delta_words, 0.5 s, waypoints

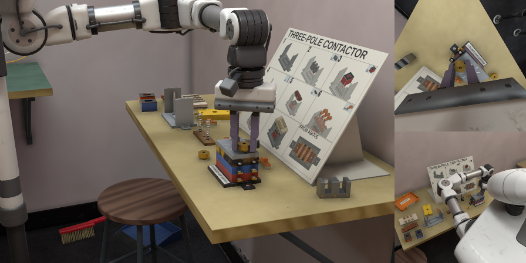R 91 342 924, 0 100 0, -97 0 22, 24. Base. Camera 424, 0 32 95, 100 0 0

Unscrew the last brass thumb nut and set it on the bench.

R down 1 near 1 ccw 63 close 10 B500500500
